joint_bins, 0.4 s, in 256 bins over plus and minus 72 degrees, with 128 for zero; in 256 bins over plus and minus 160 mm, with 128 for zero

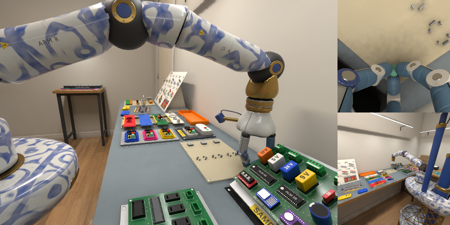R joints -2 62 -12 49 12 69 -27, 691 -33 26, 1 0 -100, 94 33 1, 7, tips 0 -11 146, 10 6 147, -10 6 146. Torso joints 520. Base. Camera 378 -347 265, 23 94 -26, 97 -24 2

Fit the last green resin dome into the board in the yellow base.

119 115 120 140 133 131 139 0 128 128 128 128 128 128 128 128 128 128 128 128 128
